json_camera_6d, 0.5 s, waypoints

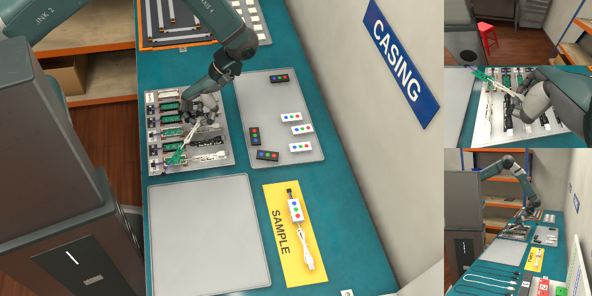R -59 -56 989, 3 91 42, -92 -14 37, 3, tips 18 33 106, 18 59 108, 7 44 69. Base. Camera 846, -1 -57 -82
{"arm": {"position": [-0.059, -0.056, 0.989], "rotation": [-0.394, 0.395, -0.830, -0.919, -0.140, 0.370], "gripper": 0.003, "thumb": [0.018, 0.033, 0.106], "index": [0.018, 0.059, 0.108], "middle": [0.007, 0.044, 0.069]}, "base": [0.000, 0.000, 0.000]}

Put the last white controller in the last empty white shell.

{"arm": {"position": [-0.058, -0.055, 0.988], "rotation": [-0.394, 0.396, -0.830, -0.919, -0.140, 0.370], "gripper": 0.001, "thumb": [0.018, 0.034, 0.106], "index": [0.019, 0.057, 0.107], "middle": [0.007, 0.044, 0.068]}, "base": [0.008, 0.000, 0.024]}
